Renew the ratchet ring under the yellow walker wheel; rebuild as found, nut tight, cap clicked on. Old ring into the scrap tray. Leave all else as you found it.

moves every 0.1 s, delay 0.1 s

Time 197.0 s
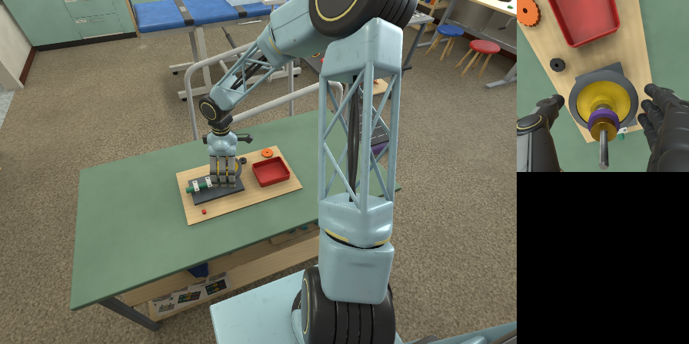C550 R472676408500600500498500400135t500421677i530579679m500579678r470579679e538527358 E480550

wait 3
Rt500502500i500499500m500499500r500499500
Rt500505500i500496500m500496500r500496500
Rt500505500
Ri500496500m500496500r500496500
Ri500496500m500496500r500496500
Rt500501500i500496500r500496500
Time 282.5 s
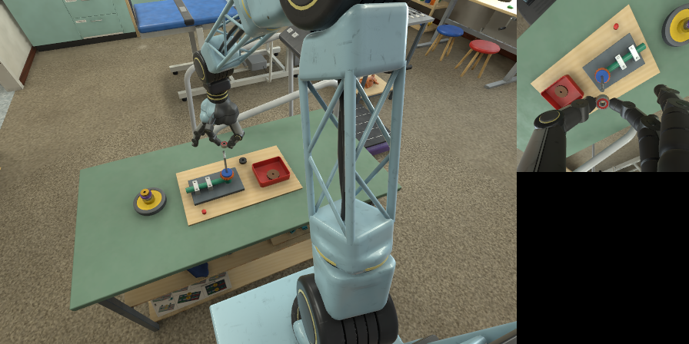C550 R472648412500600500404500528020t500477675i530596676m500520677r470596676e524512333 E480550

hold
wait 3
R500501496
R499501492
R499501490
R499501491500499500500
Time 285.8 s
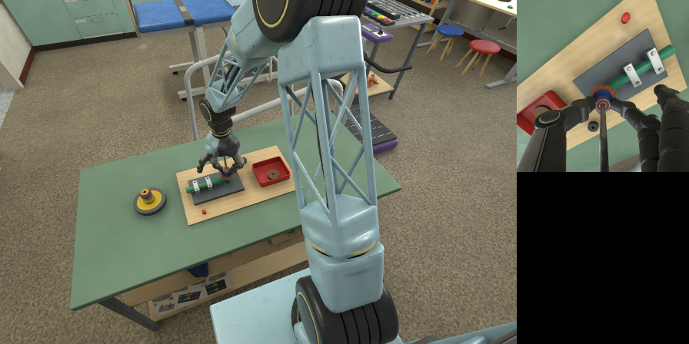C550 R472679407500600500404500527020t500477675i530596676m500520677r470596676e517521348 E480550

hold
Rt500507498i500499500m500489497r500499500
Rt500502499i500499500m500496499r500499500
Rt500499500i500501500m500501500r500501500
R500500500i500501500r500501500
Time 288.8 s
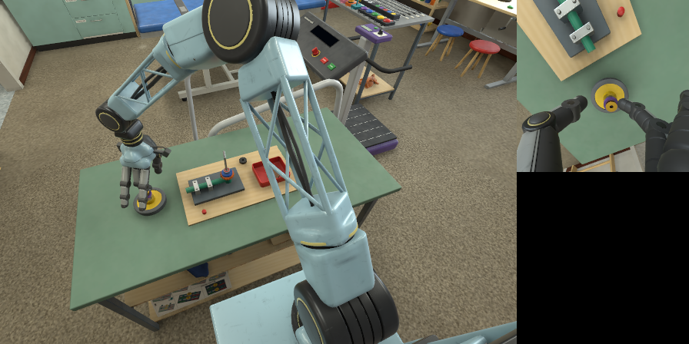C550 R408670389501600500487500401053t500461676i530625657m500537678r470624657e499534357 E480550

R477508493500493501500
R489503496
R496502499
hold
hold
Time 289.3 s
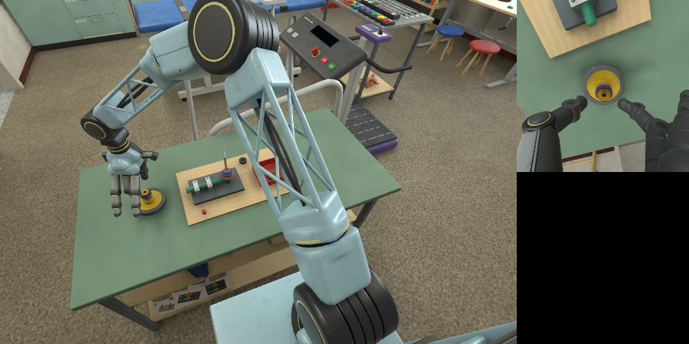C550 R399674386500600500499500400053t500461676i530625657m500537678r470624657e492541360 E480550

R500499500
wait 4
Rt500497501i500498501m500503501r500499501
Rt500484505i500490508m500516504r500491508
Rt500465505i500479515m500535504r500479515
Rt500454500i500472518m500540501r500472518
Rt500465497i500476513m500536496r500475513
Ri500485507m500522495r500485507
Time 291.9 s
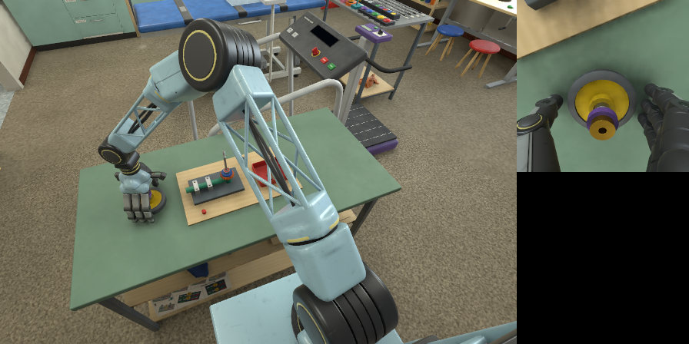C550 R399698385500600500498500400140t500417676i530580678m500580678r470580678e484553366 E480550

Rt500500499i500502500
Rr500501500
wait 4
Rt500504500i500497500m500497500r500497500
Rt500506500i500496500m500496500r500496500
Ri500496500m500496500r500496500
Ri500496500m500496500r500496500
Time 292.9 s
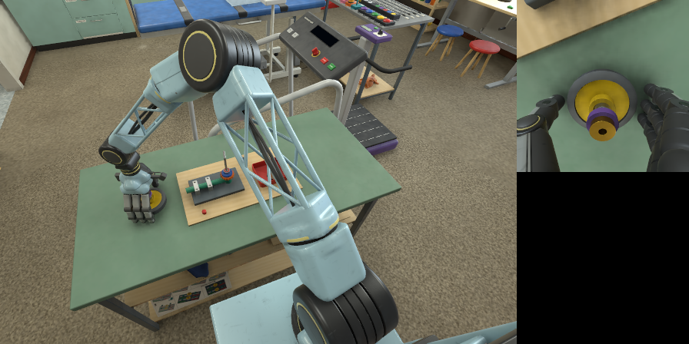C550 R399698385500600500498500400133t500421676i530578678m500578678r470578678e484553366 E480550

Ri500496500m500496500r500496500
Rt500501500i500496500m500496500r500496500
Rt500502500i500496500m500496500r500496500
Rt500503500i500496500m500496500r500496500
Rt500503500i500496500m500496500r500496500
Rt500503500i500496500m500496500r500496500
Rt500503500i500496500m500496500r500496500
Rt500499500i500496500m500501500r500496500
Rt500498500i500496500m500501500r500496500
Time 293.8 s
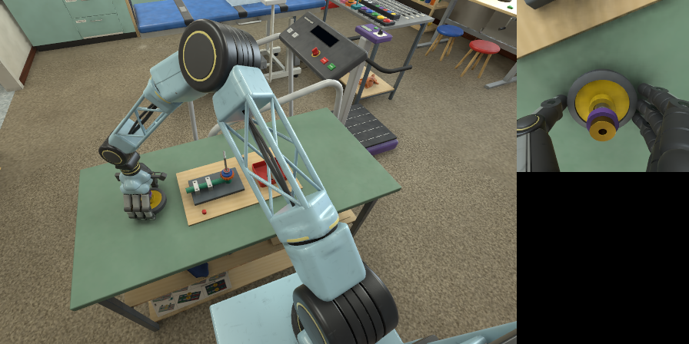C550 R399698385500600500498500400118t500427676i530567678m500568678r470567678e484553366 E480550

Ri500496500r500496500
Ri500496500r500495500
Ri500495500r500495500
Ri500495500r500495500
Ri500500499r500495500
Ri500501500r500499500
Rt500510500i500498500m500497500r500498500
Rt500516501i500494501m500494501r500495500
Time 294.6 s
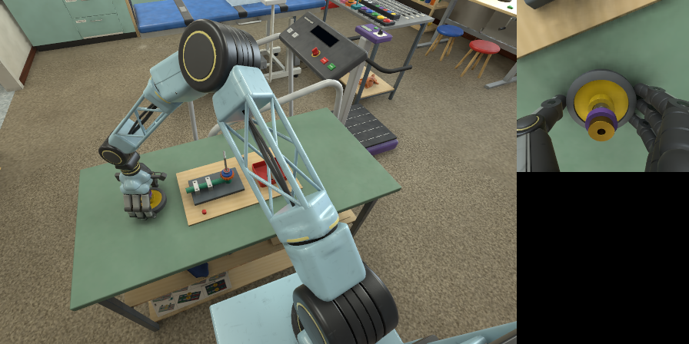C550 R399698385500600500498500400121t500425676i530561678m500569678r470559678e484553366 E480550

Rt500520501i500491500m500492501r500492500
Rt500517501i500490500r500490500
Rt500518501i500489500m500491501r500488500
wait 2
R501495500
R501488500
R501478500
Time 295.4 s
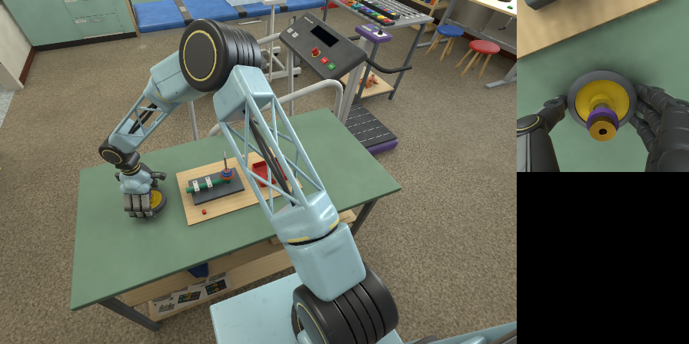C550 R399697385500600499498499400115t500429676i530560678m500567678r470559678e484553366 E480550

R503471501
R509464504
R517461507
R525462511
R531468513
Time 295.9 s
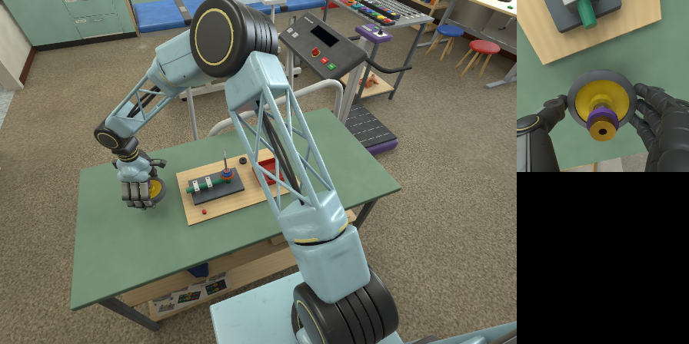C550 R404681387499600500499500400115t500429676i530560678m500567678r470559678e491544363 E480550

R535472515
R536473515
R537473515
R537474515
R537474515
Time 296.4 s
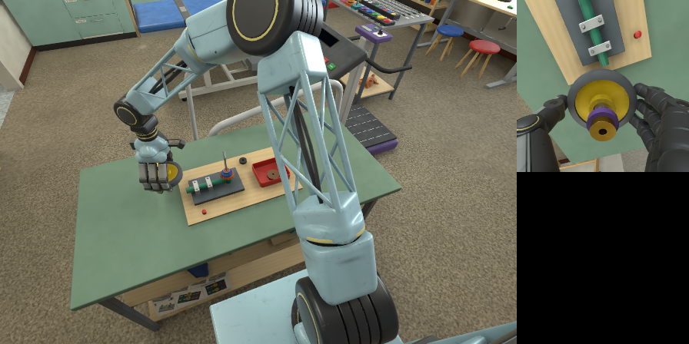C550 R421667394499600500499500400115t500429676i530560678m500567678r470559678e508533359 E480550

R537474516
R537474515
R536474515
R536474515
R535475514
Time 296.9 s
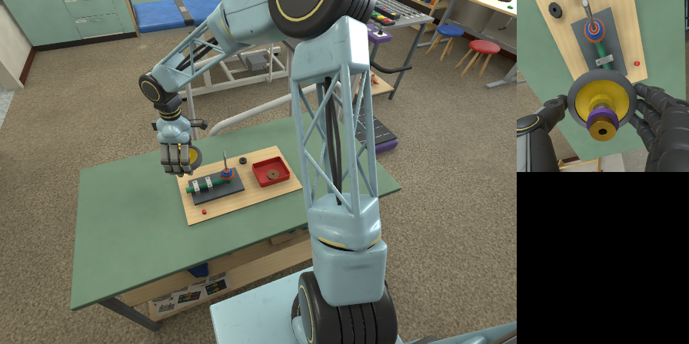C550 R440655402499600500498500400115t500429676i530560678m500567678r470559678e523524354 E480550

R531478512
R525482510
R516488507
R509492505
R505496502
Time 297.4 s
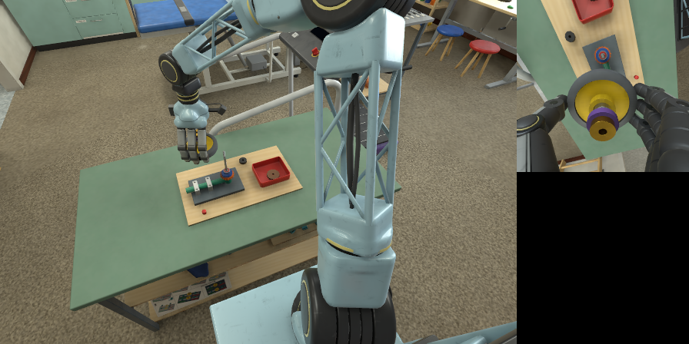C550 R452646407499600499498499400115t500429676i530560678m500567678r470559678e533519348 E480550

R503497501
hold
hold
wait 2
R500499500501500500500
hold
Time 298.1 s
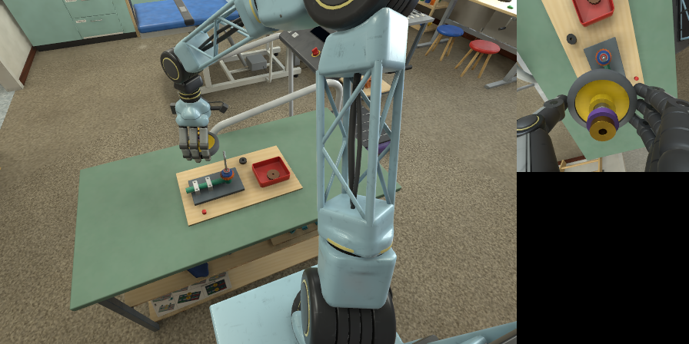C550 R453645408500600500498500400115t500429676i530560678m500567678r470559678e534519347 E480550

hold
R506499500
R514499500
R523498500
R529498501
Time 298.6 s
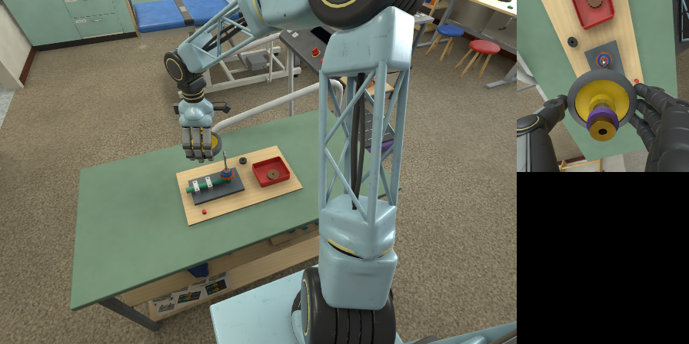C550 R457645408500600500498500400115t500429676i530560678m500567678r470559678e535518346 E480550

R532499501
R531500501
R524505500
R516509500
R508512500
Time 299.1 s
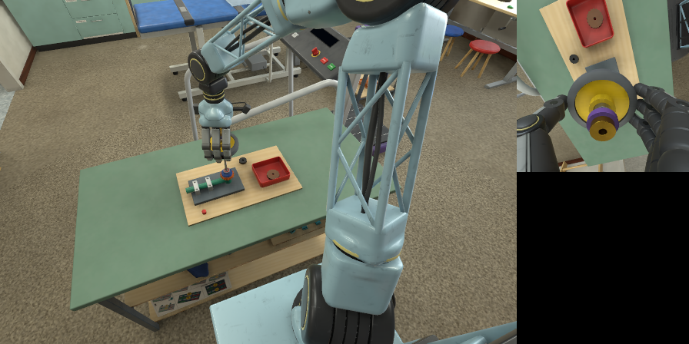C550 R470647408499600500498500400115t500429676i530560678m500567678r470559678e541515341 E480550

R503511501
R500508500
R499506499
R500504499
R500505499
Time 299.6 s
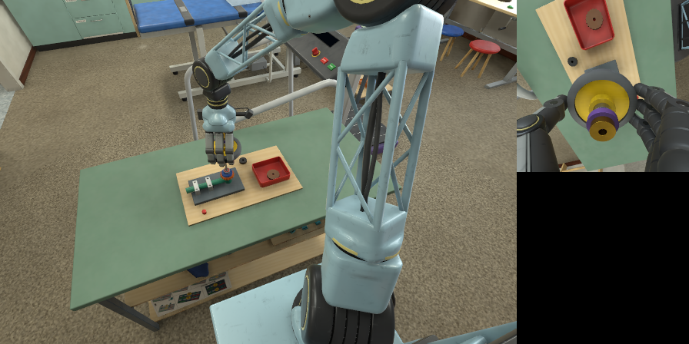C550 R472651408500600500498500400115t500429676i530560678m500567678r470559678e542516343 E480550

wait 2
R500499499
R500492499
R499483500
R498475500
R493477500
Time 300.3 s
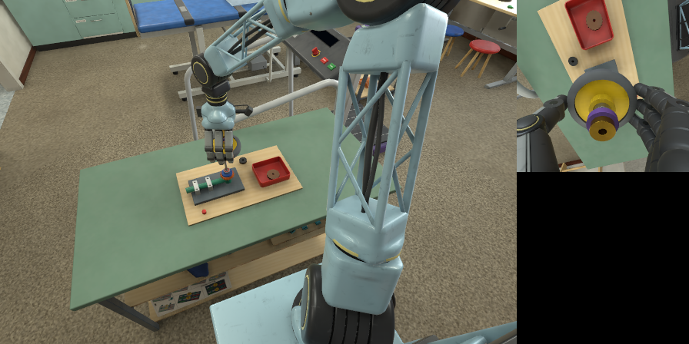C550 R472647408500600500498500400115t500429676i530560678m500567678r470559678e542515342 E480550

R487484500
R478495500
R472503500
R469507500
R471508499
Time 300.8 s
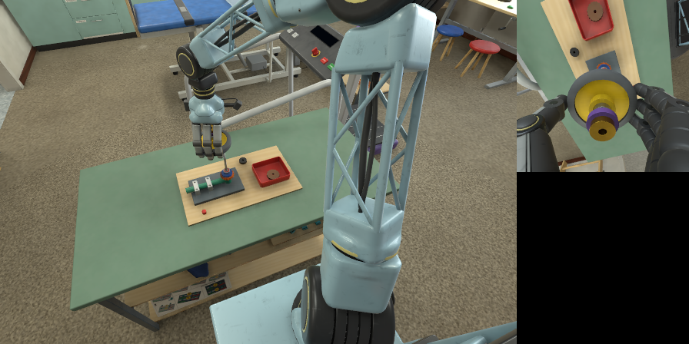C550 R462643408500600500498500400115t500429676i530560678m500567678r470559678e539516342 E480550

R479506499500500500500
R487503500
R493501500
hold
R499499500
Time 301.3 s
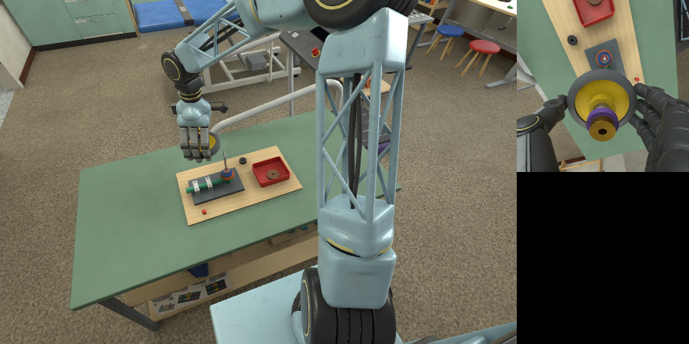C550 R454646408500600500498500400115t500429676i530560678m500567678r470559678e533519347 E480550

R499499500
hold
hold
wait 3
R506498500
R513498500
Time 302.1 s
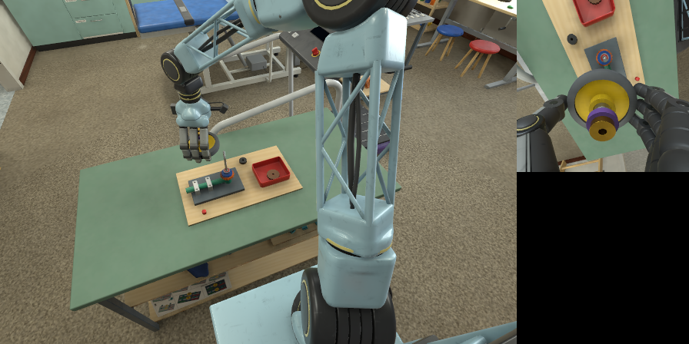C550 R454646408500600500498500400115t500429676i530560678m500567678r470559678e533519347 E480550

R522499499
R527499499
R531499499
R530499499
R525504499
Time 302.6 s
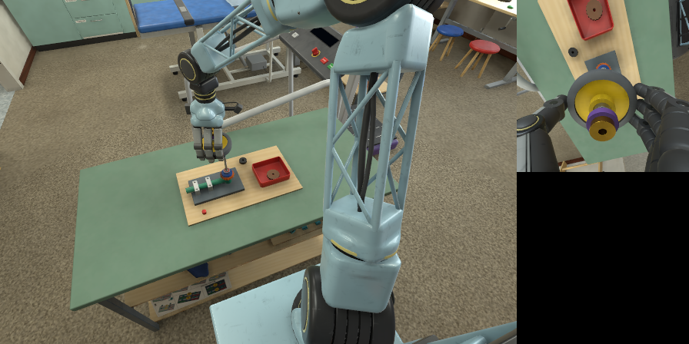C550 R466646408500600500498500400115t500429676i530560678m500567678r470559678e539516343 E480550

R516508500
R508510500
R503510500
R501508500
R500506500
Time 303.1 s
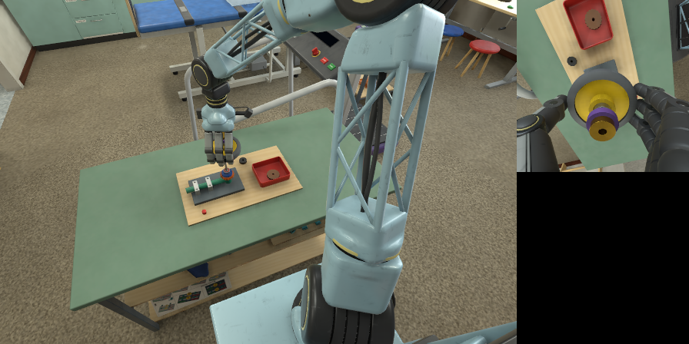C550 R472650408500600500498500400115t500429676i530560678m500567678r470559678e542516342 E480550

R500504500
R500504500
R500503500
hold
hold
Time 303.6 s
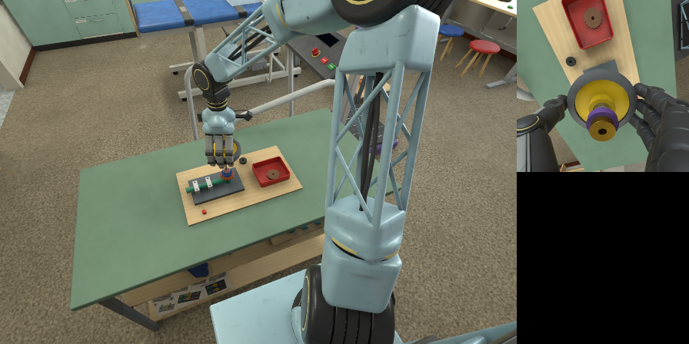C550 R472653408500600500498500400115t500429676i530560678m500567678r470558678e541517344 E480550

hold
R500502500
R500507500
R500512500
R500513500
R501510500
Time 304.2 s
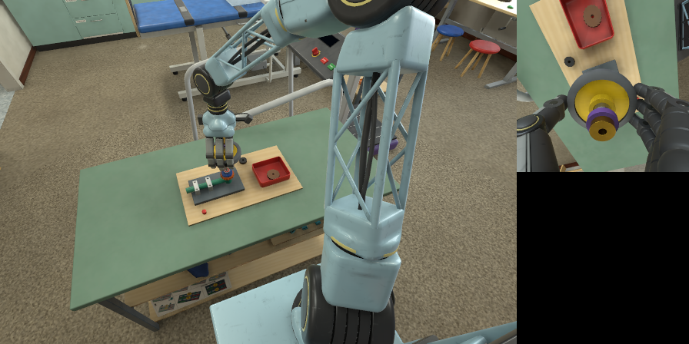C550 R471656408500600500499500400115t500429676i530560678m500567678r470558678e541518346 E480550

R501506500
R500503500
hold
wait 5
R500504500
R500512500t500519501m500493500r500490500
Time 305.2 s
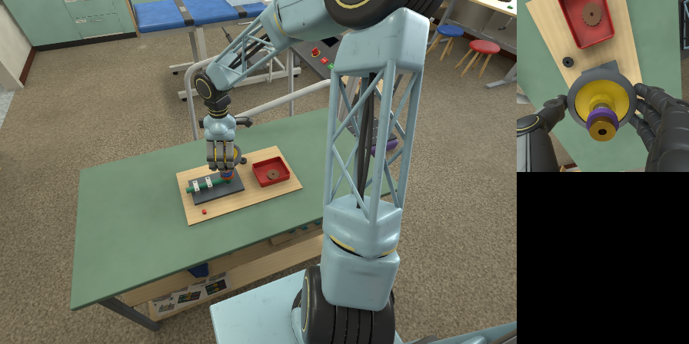C550 R472659408500600500498500400115t500429676i530560678m500567678r470558678e540519348 E480550

R501536500
R501553499
R501545499
R500521500
R501503499
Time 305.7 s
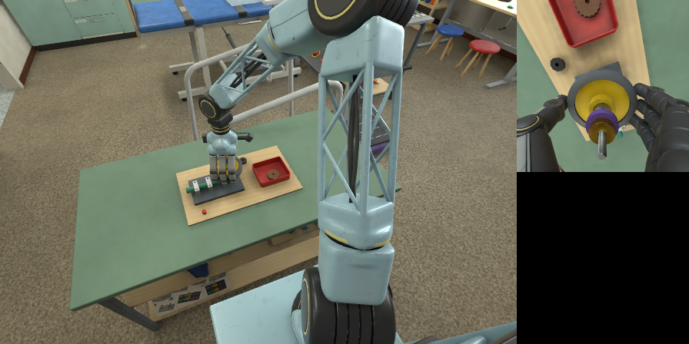C550 R472675407500600499498499400115t500429676i530560678m500567678r470559678e537526357 E480550

hold
hold
hold
hold
R501501500
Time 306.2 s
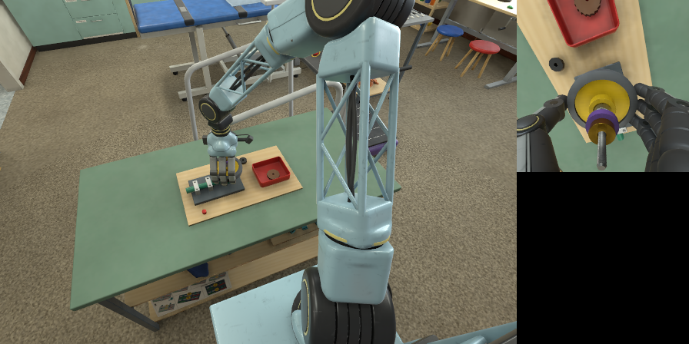C550 R472676408500600500498500400115t500430676i530560678m500568678r470559678e537526357 E480550

R501500501
hold
hold
R500500500
hold
R500501499
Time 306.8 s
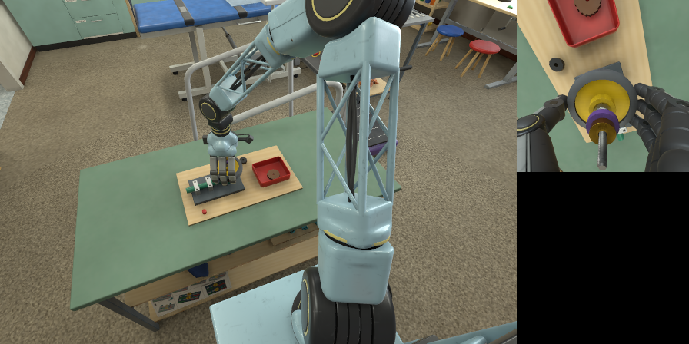C550 R472676408500600500498500400115t500430676i530560678m500568678r470559678e537526357 E480550

hold
hold
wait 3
R500500499
hold
hold
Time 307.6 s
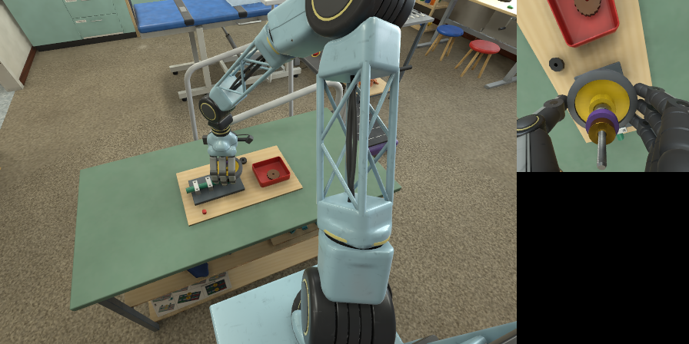C550 R472676407500600500498500400115t500430676i530560678m500568678r470559678e537526357 E480550

R500500500
R501500501
hold
hold
hold
R500500500
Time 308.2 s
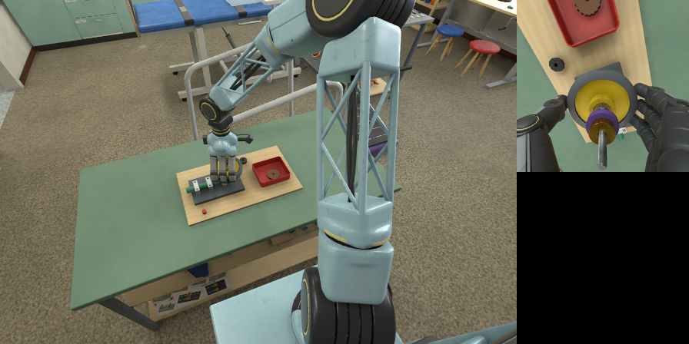C550 R472676408500600500498500400115t500430676i530560678m500568678r470559678e537526357 E480550

R499500500
hold
R499500500
hold
R501500500
R502500499
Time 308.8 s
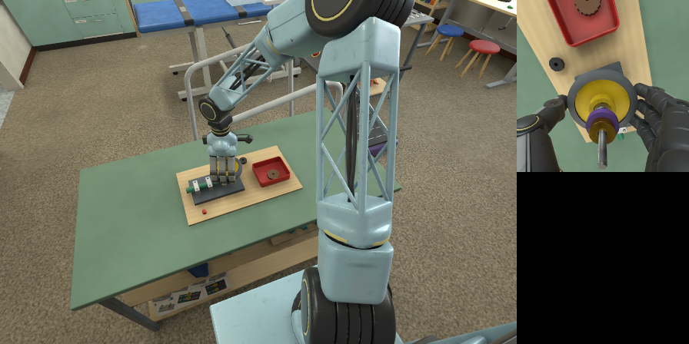C550 R472676408500600500498500400115t500430676i530560678m500568678r470559678e537526357 E480550

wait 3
R500500500
R500501500
hold
hold
R500502500
hold
hold
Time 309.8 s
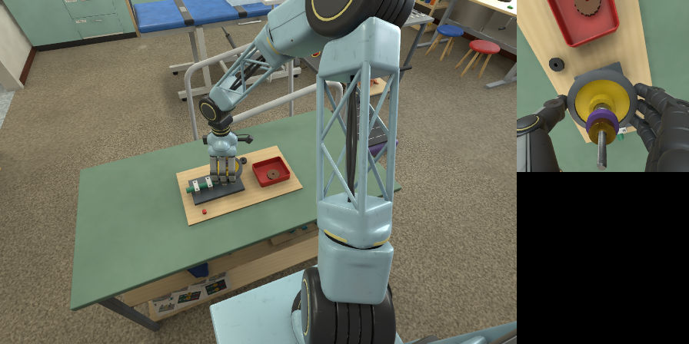C550 R472676408500600500498500400115t500430676i530560678m500568678r470559678e537526358 E480550

R500501499
R499500498
hold
hold
R501500501
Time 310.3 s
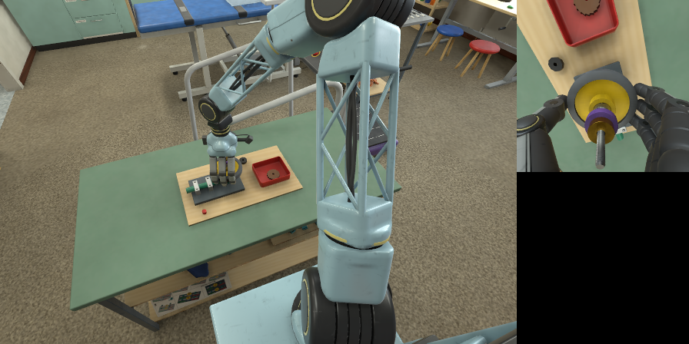C550 R472676407500600500498500400115t500430676i530560678m500567678r470559678e537526357 E480550

R502500503
hold
hold
R500500500
R500500499
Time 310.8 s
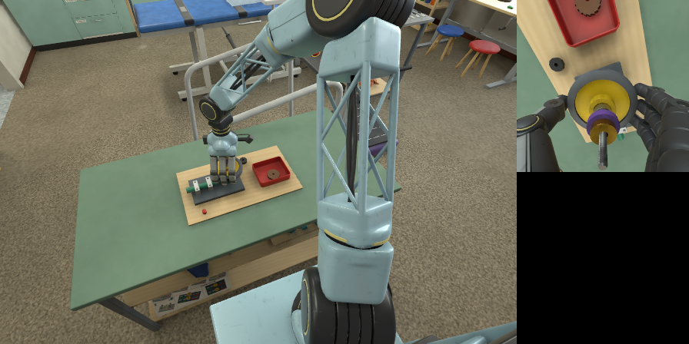C550 R472676408500600500498500400115t500430676i530560678m500568678r470559678e537526358 E480550

R499500500
R498500500
hold
hold
R502500500
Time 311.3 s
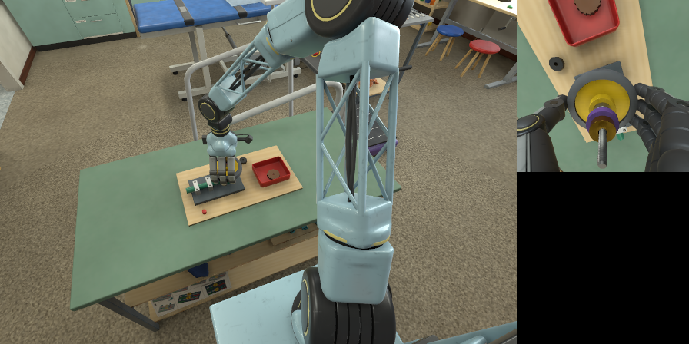C550 R471676408500600500498500400115t500430676i530560678m500568678r470559678e537526358 E480550

R503500499
R503500499
hold
R501500500
R500500500
R500501500
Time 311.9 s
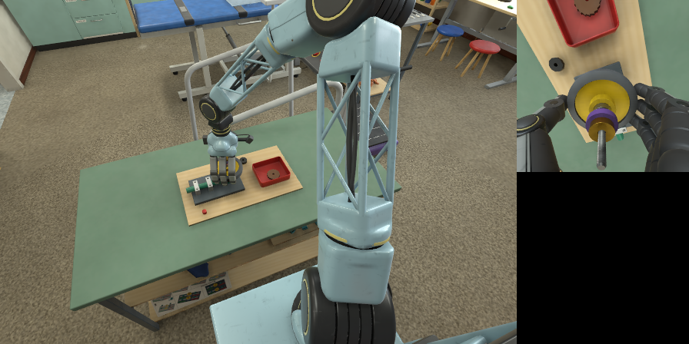C550 R472676408500600500498500400115t500430676i530560678m500568678r470559678e537526357 E480550

hold
hold
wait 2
R500502500t500516501i500495501m500493501r500495500
Rt500505503i500507501m500501502r500507501
Rt500492503i500538495m500507502r500539495
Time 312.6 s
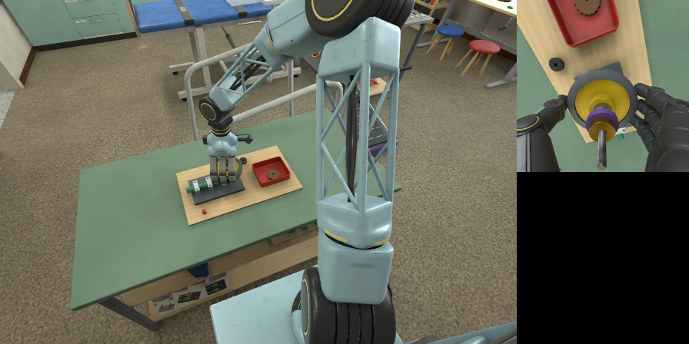C550 R472676408500600500498500400115t500430676i530561678m500568678r470560678e537526358 E480550

Rt500478500i500553486m500518501r500555486
Ri500546483m500514500r500547483
Rt500488499i500524487m500511499
Ri500513490m500506499r500514489
Rt500496499r500508493
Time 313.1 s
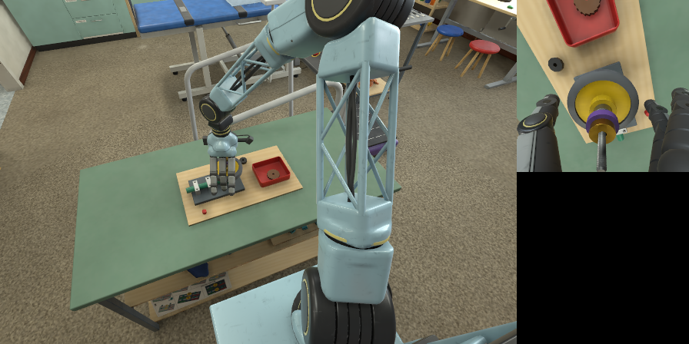C550 R472677408500600500498500400152t500410677i530618663m500588679r470618663e537527358 E480550

Rt500498499
R500494500t500502499m500496500
R500484500t500507500i500501499m500493500
R500469500t500509499i500501499m500490499
R501455500t500510499m500490499
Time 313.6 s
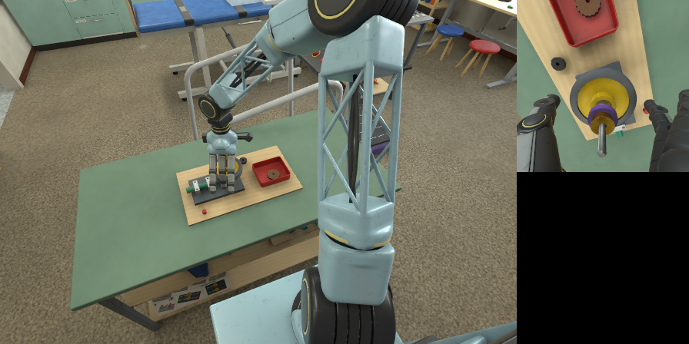C550 R472673407500600500498500400148t500413677i530624657m500584679r470625657e538525356 E480550

R500445500t500509499m500490499
R500443500t500508500m500490500
R502453504500506500500t500507500m500490500
R505467511499516500500t500506500m500490501
R509485520499527500500t500507499m500489500
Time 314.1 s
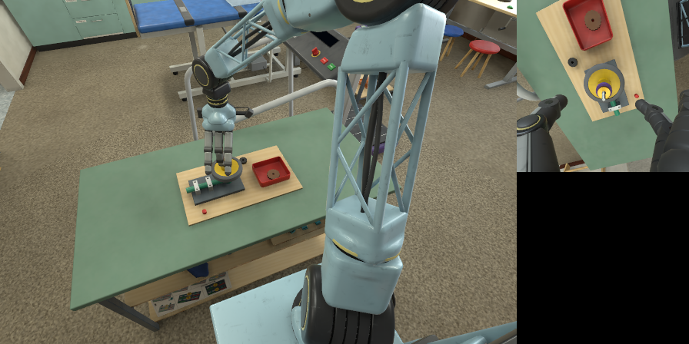C550 R472648409500600501493501400119t500426676i530625657m500568678r470625657e541515342 E480550

R513500529499536500500t500508500m500489500
R516511534500542500500t500508500m500489500
R516515536500545500500t500508500m500489500
R515518535500545500500t500509500m500488500e492514520
R514524531500545500500t500509500m500488500e491515521
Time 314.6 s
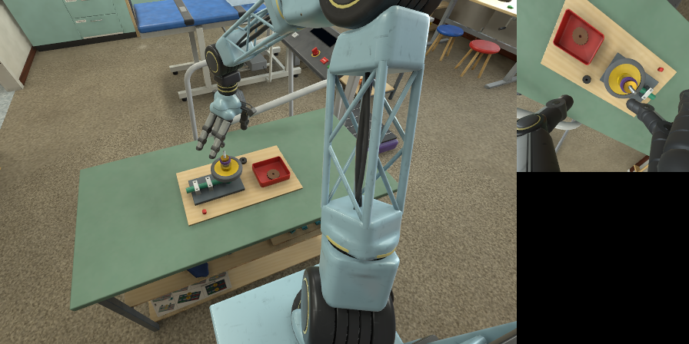C550 R479650424500600500431500427091t500436676i530625657m500551678r470625657e538518345 E480550

R513530526500545500500t500509500m500495500
R510534520500545500500t500509500m500495500
R507539515501541500500t500509500m500496500
R505544510501534499500t500510500
R503548505501523500500t500511500
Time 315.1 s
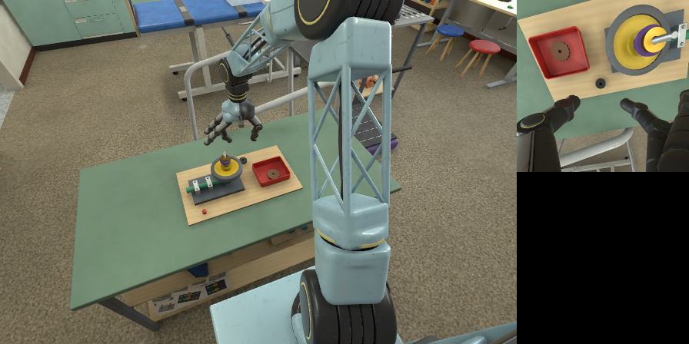C550 R484666435500600499400500495069t500449676i530625657m500541678r470625657e532526356 E480550

R501551502501511500500t500502499i500499501m500495499r500499501
R501545500t500505499i500495504m500488498r500495505
R499533499t500502500i500501500m500501500r500499500
R499518499t500504500i500501499m500499500r500500499
R500508499i500503498m500506501r500503497
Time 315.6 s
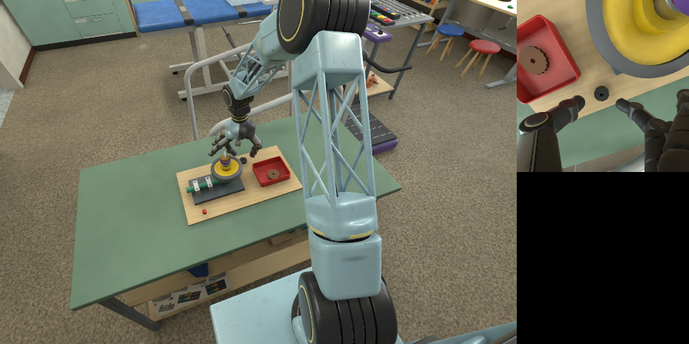C550 R485687436500600500401500511055t500457676i530623658m500535677r470622659e526535366 E480550

R500503500500500500500
hold
R500500500
hold
hold
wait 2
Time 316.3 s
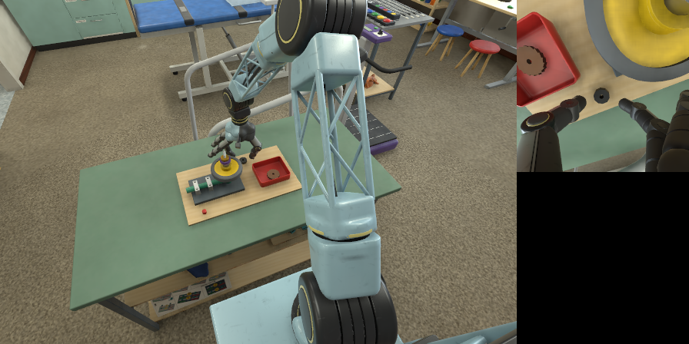C550 R485689436500600500401500510057t500459676i530625657m500539678r470625656e526536367 E480550

R500500500
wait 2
R501506500t500503500m500497500
R501512501t500505500m500495500
R501516501t500501500m500499500
R500515500t500504499i500499501m500493499r500498502
R500511499t500501500i500499500m500499500r500500501
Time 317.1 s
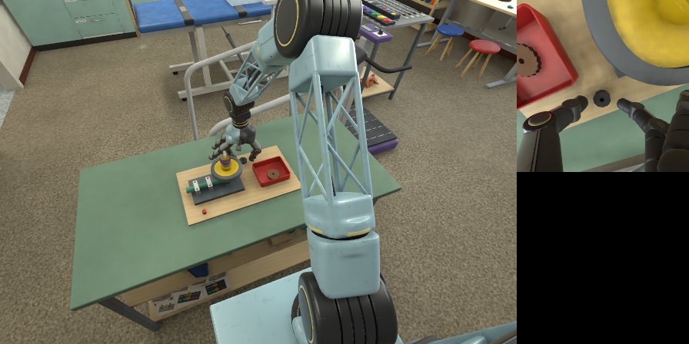C550 R485693436500600500401500511051t500461676i530625657m500536678r470625656e525539369 E480550

R500507500t500503499m500496499
Rt500509499i500497502m500489498r500495504
R500502500t500501501i500503497m500501501r500500499
Rt500499501i500503497m500504501r500504496
Ri500503497r500505496
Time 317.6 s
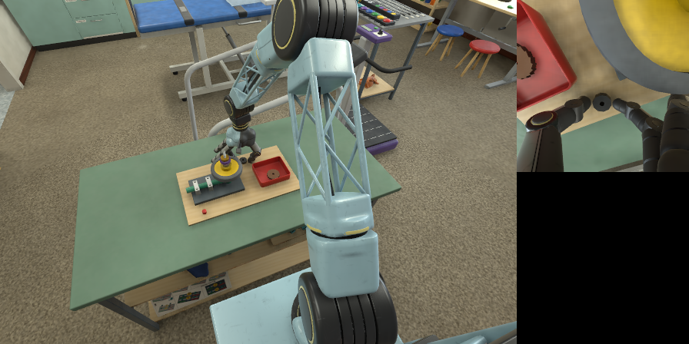C550 R485696436500600500401500511040t500467675i530618663m500529677r470619662e524540371 E480550

Rt500497501m500504501r500505496
Rt500496501m500504501r500505496
Rr500502498
Rt500502500i500509492m500497500
Rt500504500m500495500
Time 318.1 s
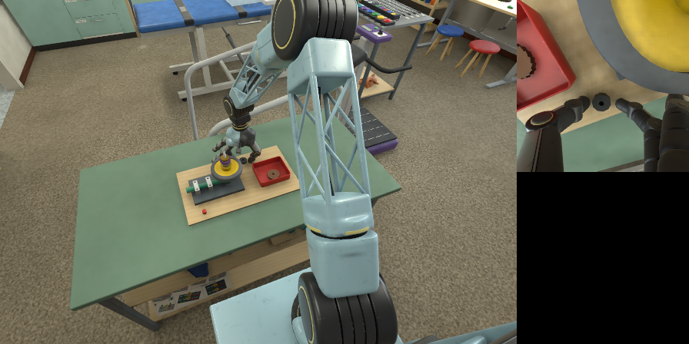C550 R485696436500600500401500511044t500465676i530615665m500533678r470624657e524540371 E480550

hold
Rt500504500m500495500
Rt500505500m500495500
hold
Rt500505500m500496500
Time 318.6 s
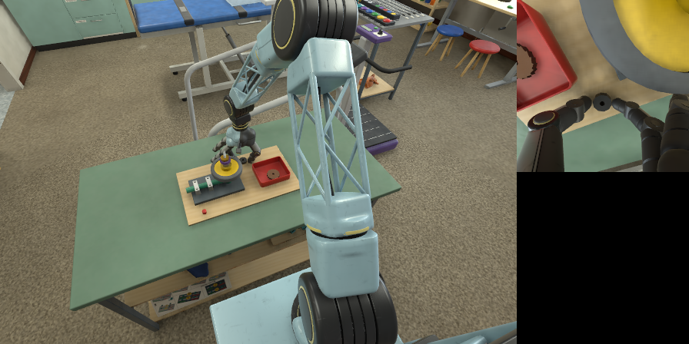C550 R485696436501600500401501511034t500469676i530620661m500526678r470624657e524540371 E480550

Rt500505500m500496500
Rt500505500m500496500
Rt500501500m500499500
Rt500504499i500503497m500495498r500498502
Rt500507498i500499500m500491497r500493506
Rt500508497i500495504m500489496
